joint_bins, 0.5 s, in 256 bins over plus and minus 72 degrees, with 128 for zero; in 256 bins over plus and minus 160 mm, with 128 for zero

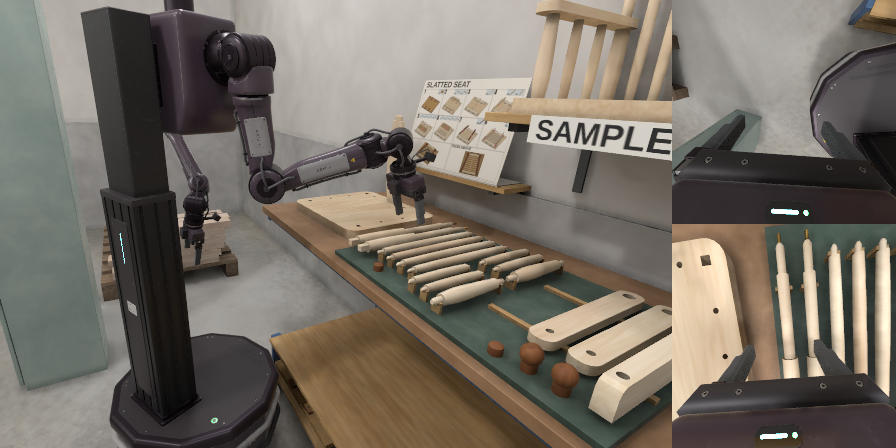R joints 4 0 46 109 19 -98 -40, 370 -529 853, 24 -11 -96, -43 -90 0, 84. L joints 44 43 -124 93 -34 -44 119, 188 269 574, -1 23 -97, -29 -93 -22, 110. Torso joints 740. Base. Camera -567 -951 1162, 77 55 -32, 59 -80 3

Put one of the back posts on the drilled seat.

129 129 130 126 127 127 125 195 128 128 128 128 128 128 128 255 128 128 128 128
